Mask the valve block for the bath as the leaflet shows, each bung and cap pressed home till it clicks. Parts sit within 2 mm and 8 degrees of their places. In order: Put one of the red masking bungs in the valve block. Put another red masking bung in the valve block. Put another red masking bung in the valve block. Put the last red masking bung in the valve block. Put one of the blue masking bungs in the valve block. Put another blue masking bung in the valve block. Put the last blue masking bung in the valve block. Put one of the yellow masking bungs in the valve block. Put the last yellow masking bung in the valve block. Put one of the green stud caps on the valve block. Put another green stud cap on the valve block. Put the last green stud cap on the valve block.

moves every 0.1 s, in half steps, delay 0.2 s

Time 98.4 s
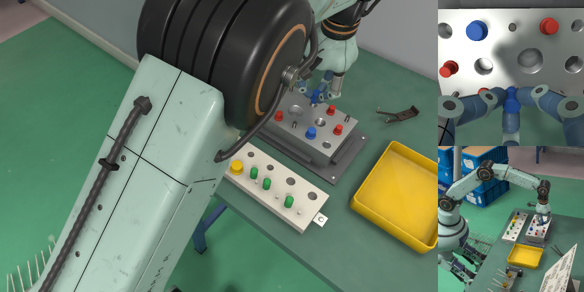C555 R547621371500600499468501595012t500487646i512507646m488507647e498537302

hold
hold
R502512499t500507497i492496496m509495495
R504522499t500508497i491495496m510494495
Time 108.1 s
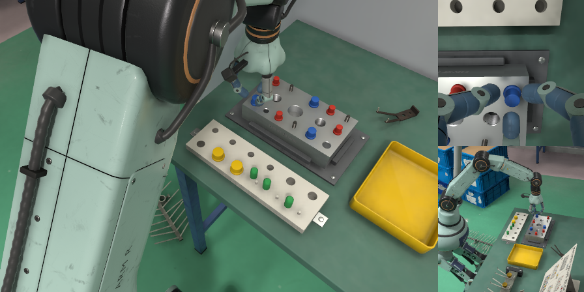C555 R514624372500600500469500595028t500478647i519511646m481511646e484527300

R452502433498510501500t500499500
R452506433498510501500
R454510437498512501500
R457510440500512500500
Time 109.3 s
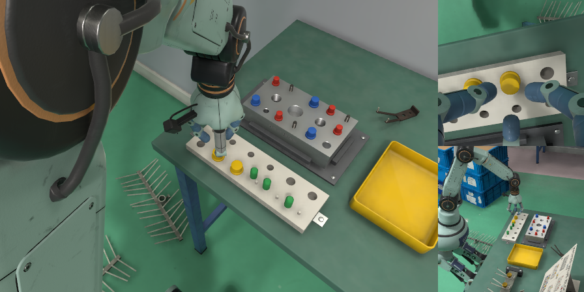C555 R495628345500600500487500599032t500476647i521512646m479512646e474512279

R500538500
R500540500
R500532500t500505500i496498500m503498500
R500520500
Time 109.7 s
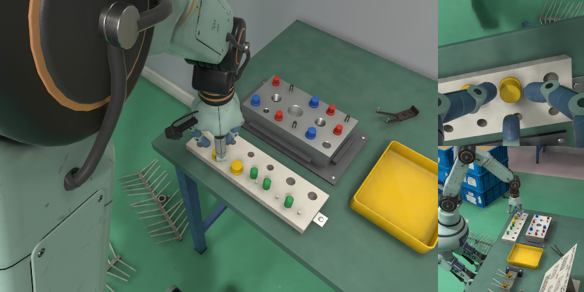C555 R495633345500600500487500599032t500476647i521512646m479512646e475513282

R500512500t500505500i496498500m503498500
Rt500505500i496498500m503498500
Rt500505500i496498500m503498500
Rt500505500i496498500m503498500
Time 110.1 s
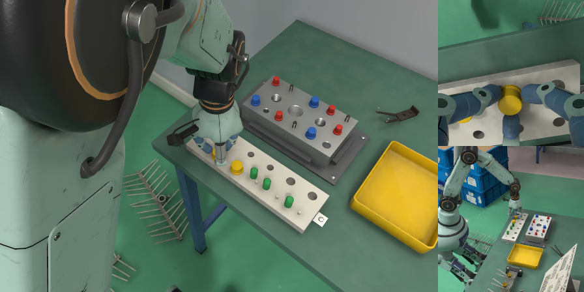C555 R495637345500600500487500599024t500481647i517510646m482511646e476515284

Rt500501499i499499499m501499499
R500498500t500505497i493496496m507496497
R500486500t500510494i487492492m513492493
R501470502500502500500t500513493i484490491m516491491
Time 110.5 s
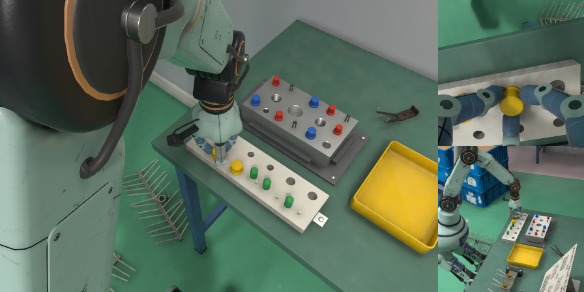C555 R495637345500600500487500599021t500483647i515509647m483510647e476515284

R509460508500510500500t500512494
R520456520500520500500i486491492
R539458538500524500500
R554464555499526498500
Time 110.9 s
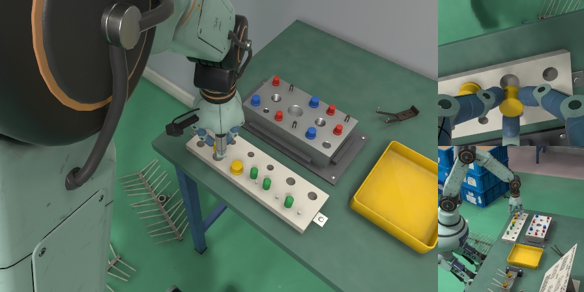C555 R496630346500600500492500600017t500485646i514508646m484509646e475514282

R562474561499526498500
R564482564500526500500
R564488564500524500500
R563492563500524500500
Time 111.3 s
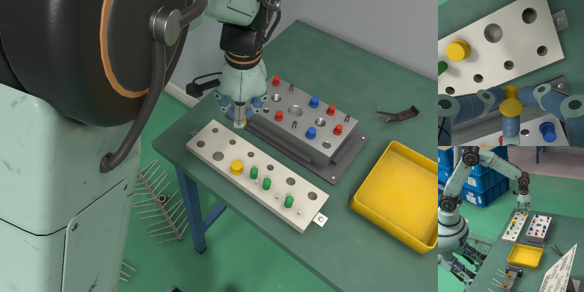C555 R510622360500600500515500599017t500485646i514508646m485509646e480519289

R562496561502526499500
R558502559502524499500
R547508549502524499500
R535510536502524499500
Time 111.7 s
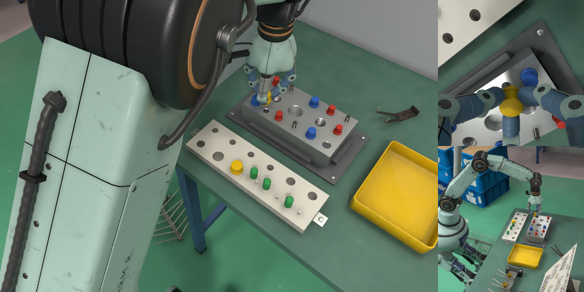C555 R523621373499600500533501594017t500485646i514508646m485509646e487529300

R519506518502514499500
hold
hold
hold
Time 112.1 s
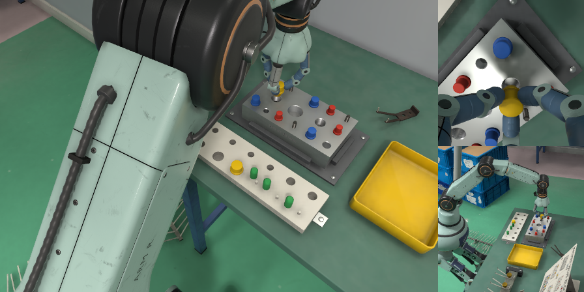C555 R528623378500600500543500590017t500484646i514508646m485509646e490535305

R499510498t500512494i484491491m516490491
R499520498t500513493i483491490m517490490
R499520498
R500518500
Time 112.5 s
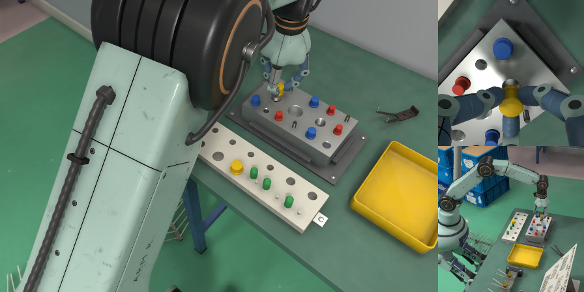C555 R528624378500600500543500590017t500484646i514508646m484509646e490534304

R500518500
R500518500
R500526500
R500530500
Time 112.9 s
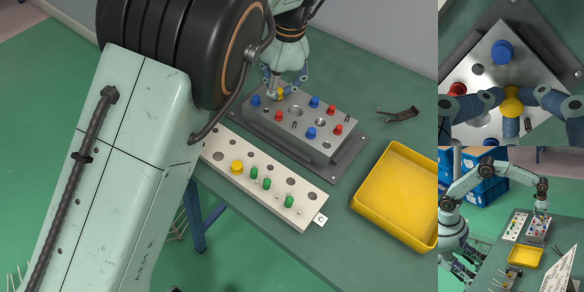C555 R528628378500600501543500590017t500485645i514508645m484509645e490535305

R500530500
R500520500
R500508500
R500498500
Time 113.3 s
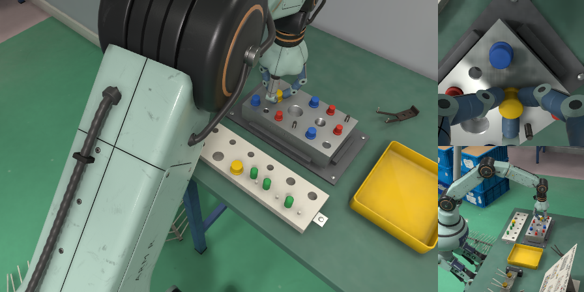C555 R528630378500600501543499590017t500484645i514508645m484509645e491536306

R500496500
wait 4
R499496498
hold
hold
R500500500t500510496i487492493m513492493
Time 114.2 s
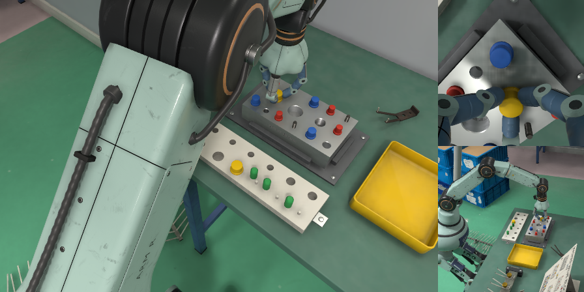C555 R528629378500600500543500590017t500484645i514509645m484509645e491536306

Rt500504499i495497498m505497498
R500496497t500499500i501501500m499501500
R499490498t500497500i502501500m498501500
R500478500t500498499
R499468496t500500499i499499499m501499499
R485474474500496500500t500497500i503502500m498501500
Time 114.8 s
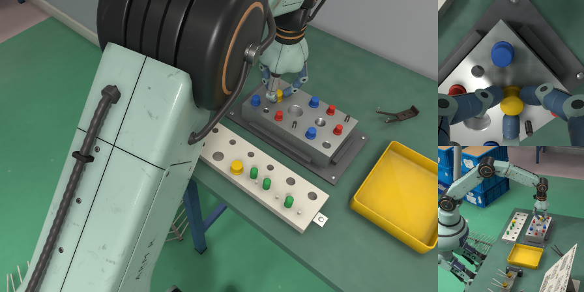C555 R528628378500600500543500590022t500482646i516510646m482510646e490536305

R471486449500490500500t500495501i504502501
R457494427500486500500i505502501m497502501
R450500415498486501500t500496501
R447504407498486501500
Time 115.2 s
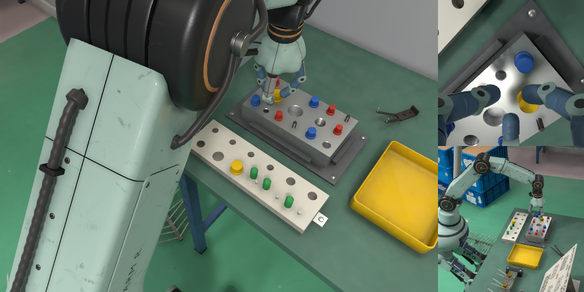C555 R522623368500600501537499593028t500478646i519511646m480511646e486526296

R448506409498486501500i501501500
R448508411498486501500
R453512418498486501500
R462514433497486500500
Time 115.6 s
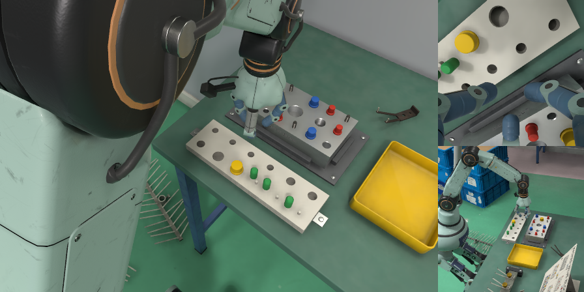C555 R512624351500600501528499596032t500476646i521512646m480512646e481517285

R471516452497488500500
R483510475498492501500
R496504491
hold
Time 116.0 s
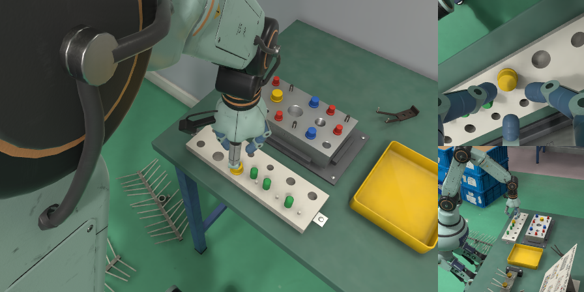C555 R504627337500600500519500598032t500476646i521512646m480512646e476511276

hold
hold
hold
hold
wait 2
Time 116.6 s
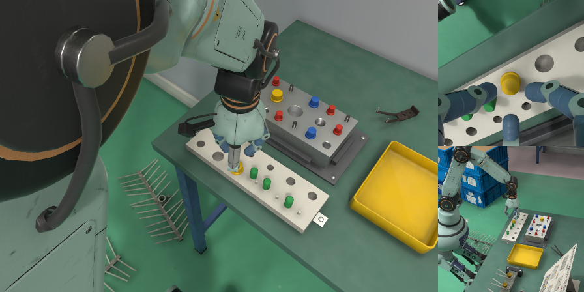C555 R504627337500600500518500598032t500476646i521512646m480512646e476511275

R500522500
R502542499
R503542500
R500532500t500504500i497498500m503498500
R500520500
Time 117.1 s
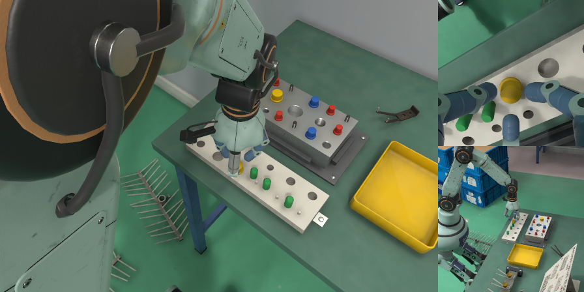C555 R504633337500600500518501598032t500476646i521512646m480512646e477512278

R500510500t500505500i497498500m504498500
Rt500505500i496498500m504498500
Rt500504500i496498500
R500500500t500505500i496498500m504498500
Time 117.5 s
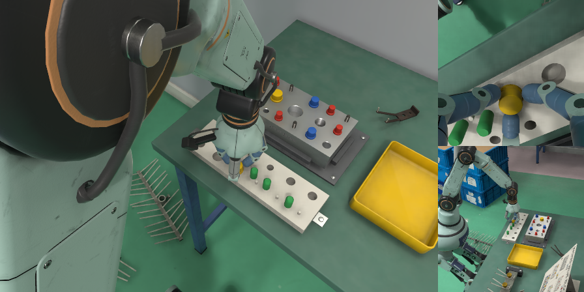C555 R504637337500600500518500598024t500480646i518510646m483510646e478514281

Rt500501500i499499500m501499500
R500498500t500505497i494496496m507496496
R500486500t500510495i487492493m513492493
R501472502t500513493i484491490m516491490
R512456506500502500500i485492492m515491492
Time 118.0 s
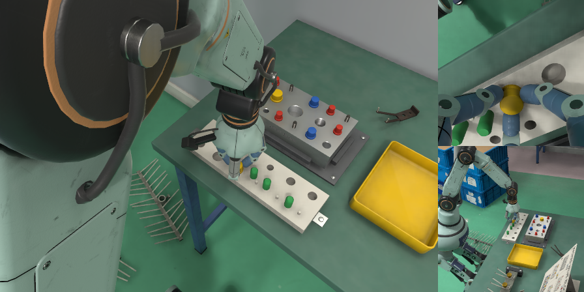C555 R504636337500600500518500598019t500483646i516509646m485509646e478513280

R525446513
R549448525500502500500
R572456538
R584468544500502500500t500511495
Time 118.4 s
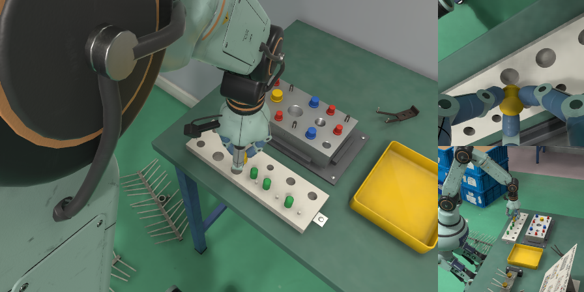C555 R507628338500600500519500598017t500484646i515509646m485509646e477512277

R588478546
R589488545500504500500
R591494547
R588500546
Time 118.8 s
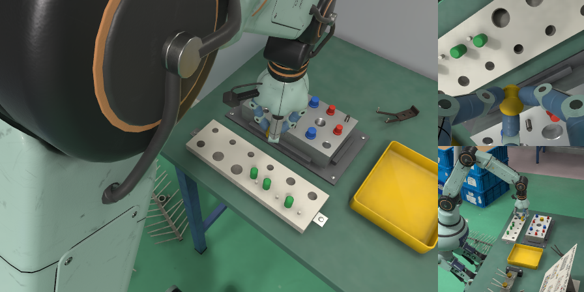C555 R524620347499600500521500598017t500484646i514509646m485509646e483517283

R580508542500502497500
R565516533
R545520523502502499500
R522514513
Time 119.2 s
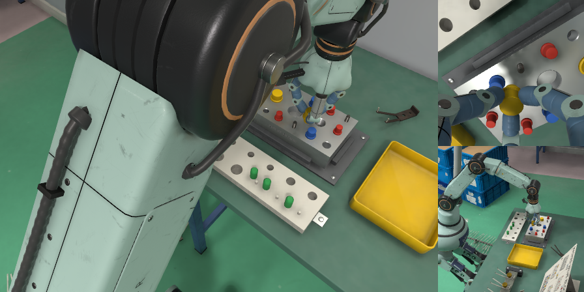C555 R543620357499600499523501597017t500484646i514509645m485508646e494527293

R508506504
hold
hold
R499510498t500512494i485491491m516490490
